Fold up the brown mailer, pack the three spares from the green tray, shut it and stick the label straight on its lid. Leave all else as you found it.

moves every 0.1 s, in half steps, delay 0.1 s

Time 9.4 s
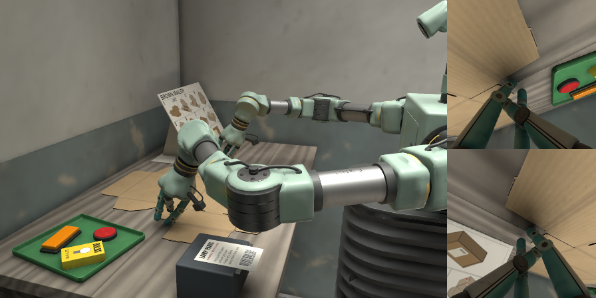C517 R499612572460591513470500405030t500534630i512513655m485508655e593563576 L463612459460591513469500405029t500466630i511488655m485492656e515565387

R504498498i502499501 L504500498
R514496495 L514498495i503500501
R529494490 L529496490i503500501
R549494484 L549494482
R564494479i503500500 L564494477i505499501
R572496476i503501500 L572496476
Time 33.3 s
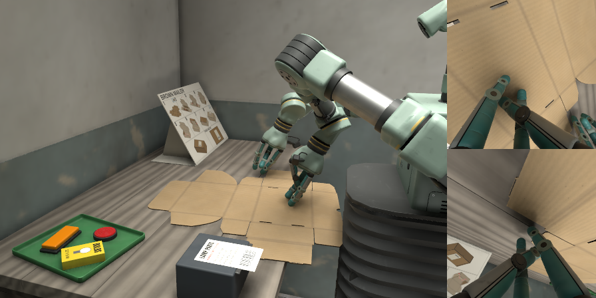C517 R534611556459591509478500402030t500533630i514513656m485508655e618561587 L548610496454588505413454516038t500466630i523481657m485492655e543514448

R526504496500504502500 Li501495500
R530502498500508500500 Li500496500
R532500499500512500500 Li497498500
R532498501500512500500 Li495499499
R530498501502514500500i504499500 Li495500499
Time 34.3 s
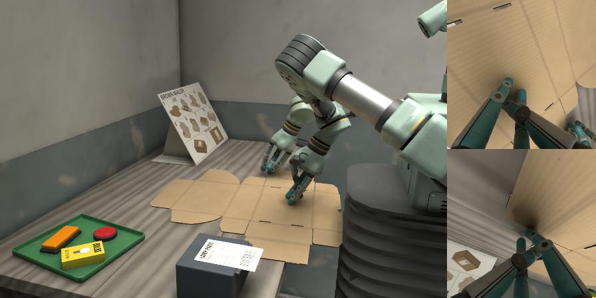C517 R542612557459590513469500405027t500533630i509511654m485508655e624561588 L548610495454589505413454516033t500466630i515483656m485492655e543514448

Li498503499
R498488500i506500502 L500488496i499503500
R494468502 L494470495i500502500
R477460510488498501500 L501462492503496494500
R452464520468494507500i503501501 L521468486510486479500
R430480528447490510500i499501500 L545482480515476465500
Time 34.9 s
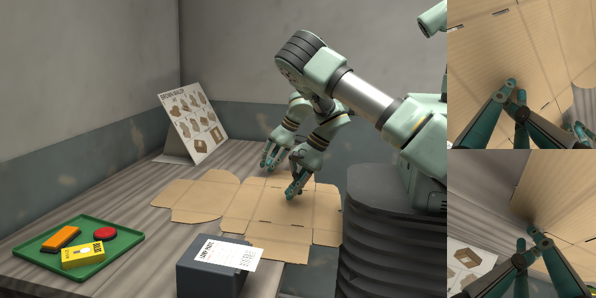C517 R540608558459591511470498405030t500533630i515511655m485508655e624560588 L548607495455589505412455515030t500466630i512488655m485492655e543512446

R417492535433488516500i498501500 L560494477516470452500
R411494538429488518500 L570502474516466449500
R409494538427488520500 L574504474513464445500
R410494534429488520500 L574504472511462445500
R412496531431488518500 L572504472508464447500
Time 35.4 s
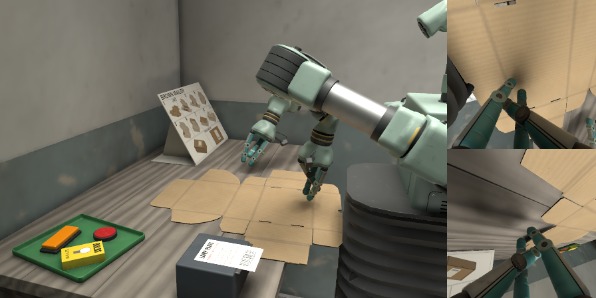C517 R523607564452581466480452414030t500533630i513512655m485508655e622565587 L561606491485598509401486490030t500466630i513488655m485492655e532519435

R426498526441488517500 L562504475506470453500
R451498516461492511500 L541502485503480470500
hold
hold
hold
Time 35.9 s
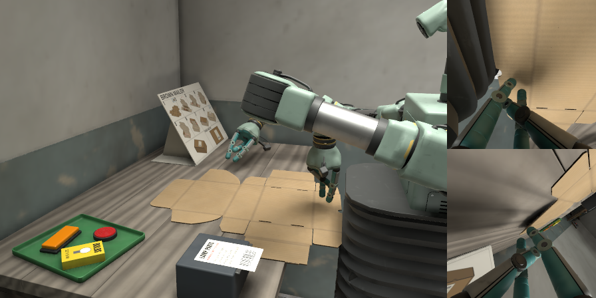C517 R511607567449562440490426433030t500533630i513512655m485508655e609573582 L571607488508599512404511474030t500466630i513488655m485492655e524530428

hold
hold
L500498496
L502504496
L504518496e500508506
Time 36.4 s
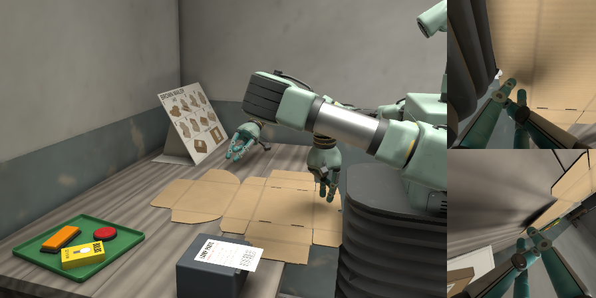C517 R511607567449562440490426433030t500533630i513512655m485508655e609573582 L571607488508599511404511474030t500466630i513488655m485492655e524530428

R502496498 L504530498
L504530498
L502524498
L502516498
L502514498
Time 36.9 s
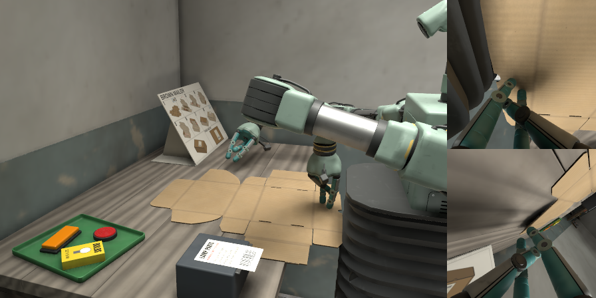C517 R511607568449562440490426433030t500533630i513512655m485508655e609573582 L572612487508599511404511474030t500466630i513488655m485492655e524533429

L502514498
L502514498
L500514498
L500514498m501501500
L502516496
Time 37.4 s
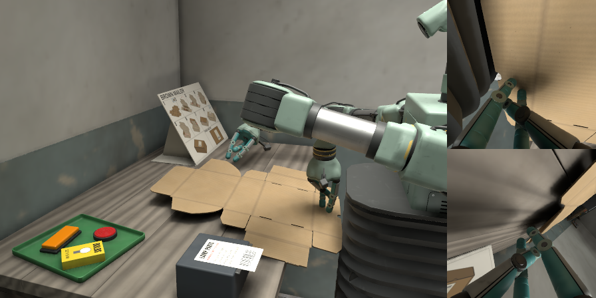C517 R511606568449562440490426433030t500533630i513512655m485508655e609573582 L572615487508599512404511474030t500466630i512488655m485492655e524535430

L502516498
L502516498
L502512498
hold
hold
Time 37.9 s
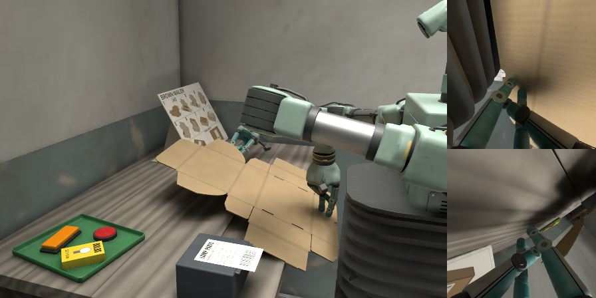C517 R511607568449562440490426433030t500533630i513512655m485508655e609573582 L572619487508599512404511474029t500466630i512488655m485493655e523537430

hold
Lm500499500
hold
hold
R504496496 Lm499500501
hold
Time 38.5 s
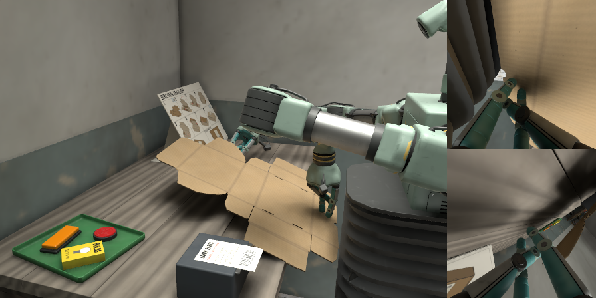C517 R511606568449562440490426433030t500533630i513512655m485508655e609573582 L572619487508599512404511474029t500466630i512488655m486492655e523538430

hold
R502496498 Lm498500500
L500500498
hold
R502496496 Lm496500501
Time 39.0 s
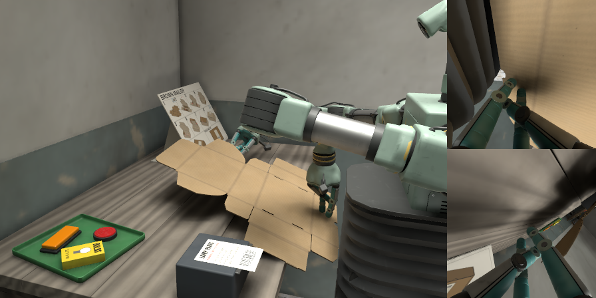C517 R511606568449562440490426433030t500533630i513512655m485508655e609573582 L572619487508599512404511474028t500466630i512488655m487492655e523538430

R496502480496498504500
R491510461491496509500 Lm495500501
R483518445487494513500 Lm495500500
R481518439485494515500 Lm495500500
R479514438487494515500 Lm495500500
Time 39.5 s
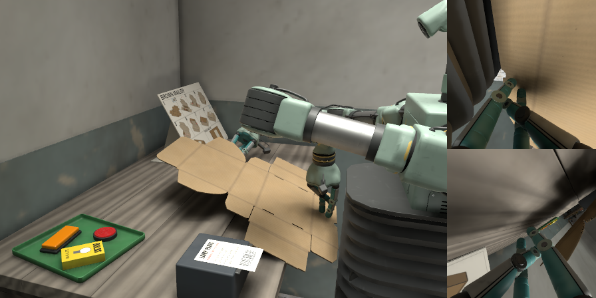C517 R510608563448557437494424436030t500533630i513512655m485508655e609576582 L572619487508599511404511474029t500466630i512488655m486492656e523538430

R478510434487492513500 Lm494500500
R478504434489488509500 Lm493500500
R478500434491486507500 Lm493499500
R484498449 Lm492499500
R491496469496494504500 Lm492499499
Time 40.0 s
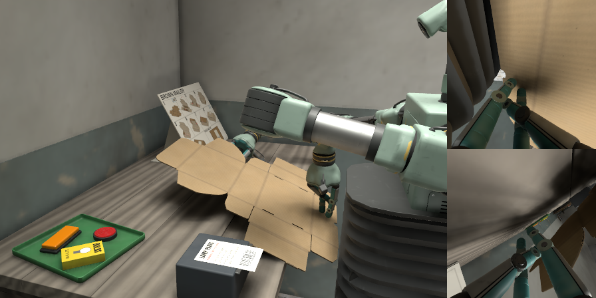C517 R505610550448547429504418443030t500533630i513512655m485508655e605582578 L572619487508599512404511474028t500466630i512488655m487492655e523538430

Lm490498500
R502496496 Lm489498500
R502498498500500500500 Lm492499499
Lm493499499
L502494498
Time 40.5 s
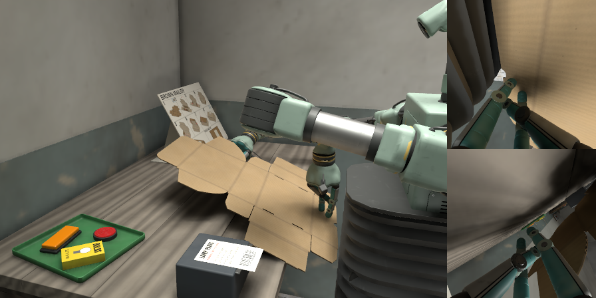C517 R504610547449545427507417444030t500533630i513512655m485508655e603583577 L572619487508599511404511474033t500466630i512488655m480490655e523538430

L502484498m496500500
L502474498m498501501
L502468500
L502466500498502502500m500502502
Rt500501499 L498466500498504504500m505502501
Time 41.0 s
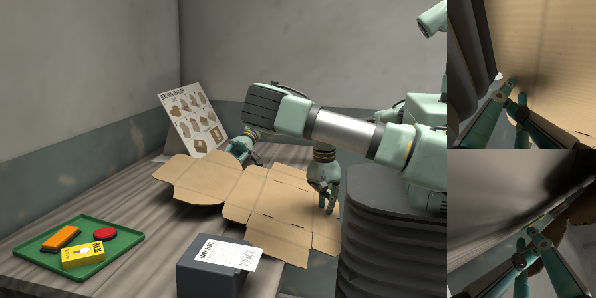C517 R504610547449545427507417444029t500533630i513512655m485508655e603583577 L572616487508599512404511474035t500466630i512488655m477490654e524536430

L488466501497508512500m506501501
L472468504494514525500
Rt500501499 L459470509491522537500m505501500
Rt500502499 L449472512488526543500
R502496498 L445472513486528547500
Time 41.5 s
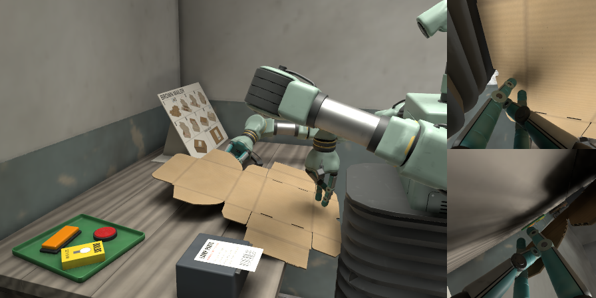C517 R504610546449545427507417444030t500533630i513512655m485508655e603583577 L568610488498600508402499480032t500466630i512488655m482491656e527527432

Rt500501499 L445472513488528547500
Rt500499500 L445472511488528547500
Rt500500501 L445472511488530547500
L451480508488526543500
L464500505491518531500
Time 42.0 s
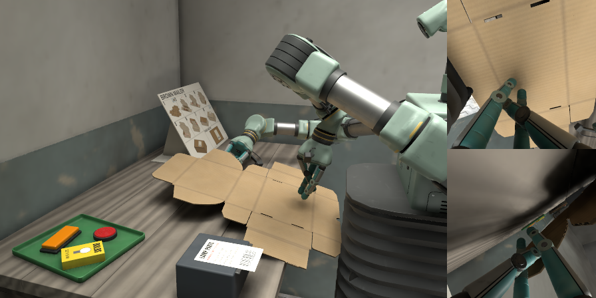C517 R504610547449545427507417444030t500533630i513512655m485508655e603583577 L555604491467594503406467502030t500466630i512488655m485492656e539513441

L482520501496510518500
Rt500501499 L494536499
L498540498
L502534498
L502526498
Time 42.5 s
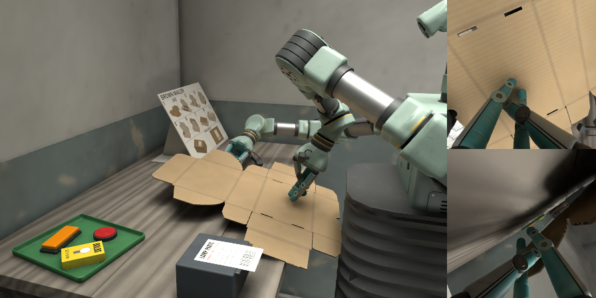C517 R504610547449545427507417444030t500534630i513512655m485508655e603583577 L550608492454589503412454511030t500466630i512488655m485492656e544512446

L502522498
L500522496
hold
Li501496500m499496500
Li502494501m500494500
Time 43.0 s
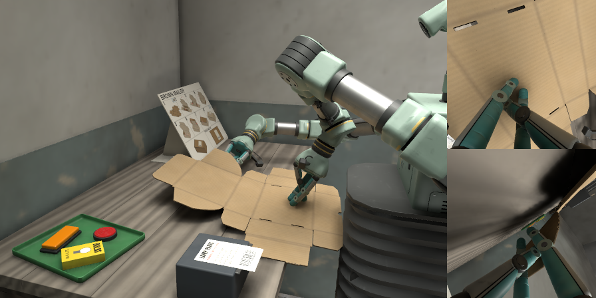C517 R504610546449545427507417444029t500532631i513512655m485508655e603583577 L551611492454589503412454511026t500466630i511492655m485496655e543515448

Rt500503497 Li502493501
Lm501493501
Li502492501m500493501
Rt500503497 L496510498i503491501
L494504497i503491501m500493501
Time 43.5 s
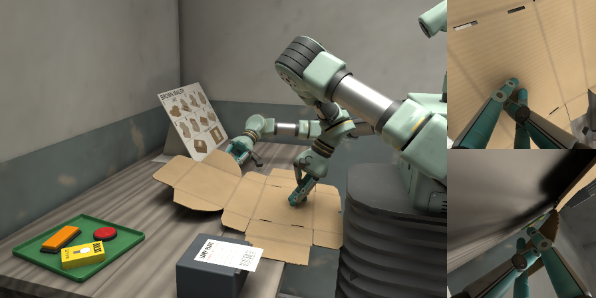C517 R504610546449545427507417444029t500533631i513512655m485508655e603583577 L551611492454589502412454511027t500466630i512491655m486495655e543515448

Rt500504497 L498498496i502490501e500496496
L511496491501500494500m500493501e498496494
L529498488501498490500i502492501m499494501
L545500482501498484500i501493501
Rt500502498 L553502482500498482500m498495501
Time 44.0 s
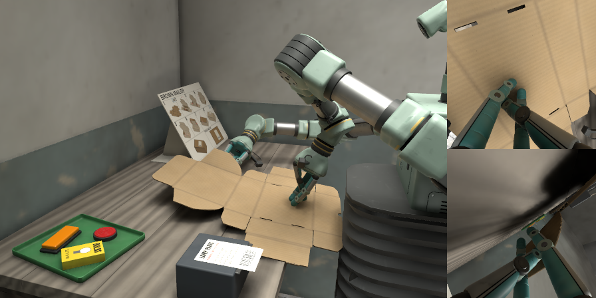C517 R504610547449545427507417444031t500535628i513512655m485508655e603583577 L551611492456590503411456511029t500466630i512487655m486492655e543514447

Rt500500499 L553502482500498482500i502496501m497496501
Rt500499500 L549500484503498484500i501501500
Rt500499501 L539502487501498486500i499505500m499502500
L527504490i499506499m500504499
Rt500500501 L516506495m501505499
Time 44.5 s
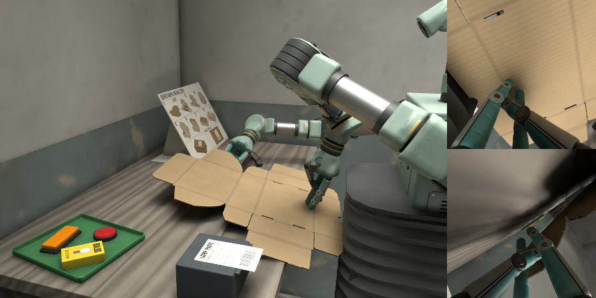C517 R504610547449545427507417444031t500535628i513512655m485508655e603583577 L561611489466594503406466509035t500466630i514483656m484487656e541516446

R502496498 L508508495
L504510498
L502510496
Rt500499500 L500508498
Rt500499501 L500504496
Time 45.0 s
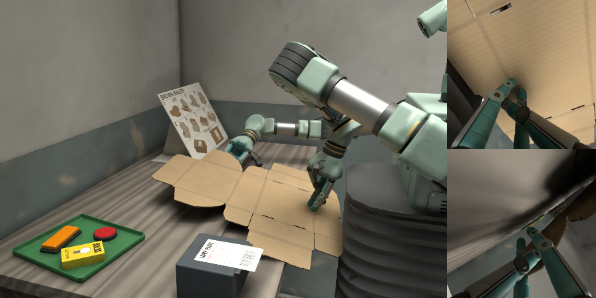C517 R504610547449545427507417444031t500535629i513512655m485508655e603583577 L563613488468595503406468509030t500466630i513487655m485493655e540518447

hold
hold
L500502498
L500506498
Lm500498501
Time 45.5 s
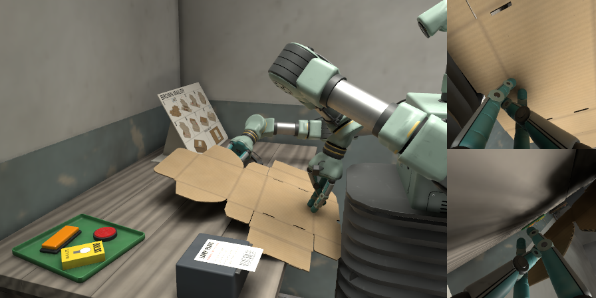C517 R504610547449545427507417444030t500534630i513512655m485508655e603583577 L563614488468595503406468509030t500466630i513487655m485493655e540518447

L500504496500500500500
Lm499497501
Lm502498500
Lm504500499
Lm498496500
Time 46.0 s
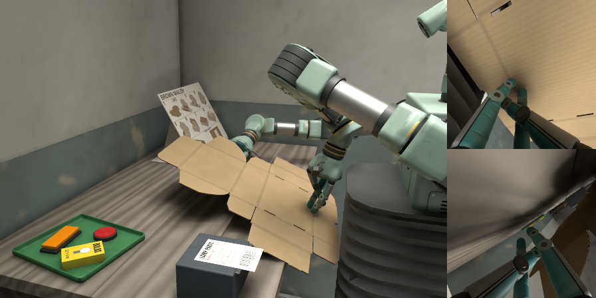C517 R504610547449545427507417444030t500534630i513512655m485508655e603583577 L563614488468595503406468509029t500466630i513487655m486494655e540519447

hold
R495496486 Lm497495501
R490496473 Lm497495501
R483496459 Lm497495501
R482496455500498500500 Lm497495501
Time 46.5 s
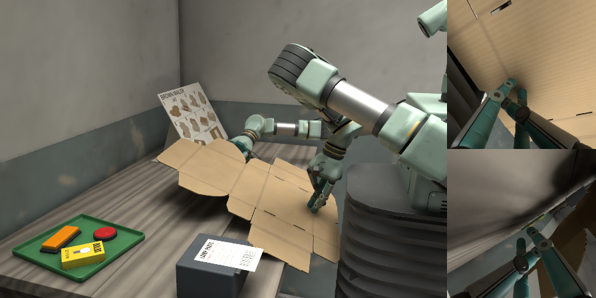C517 R503610545449545427507417444030t500534630i513512655m485508655e603583577 L563614488468595503406468509029t500466630i513487655m485493655e540519447

R480496455 Lm498495501
R480496455 Lm498495501
R485496465 Lm498494501
R492496479
hold
